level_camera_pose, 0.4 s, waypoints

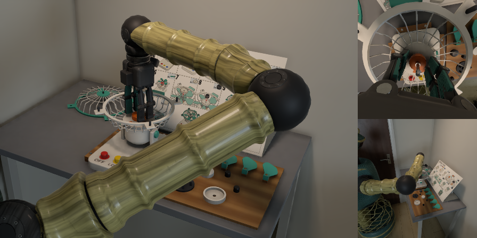R -92 591 1106, 0 100 0, 63 0 -78, 49. Camera 1543, 2 49 87, 100 -4 0
R477648527500600500563500422049

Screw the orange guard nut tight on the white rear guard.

R477648527500600500579500439031
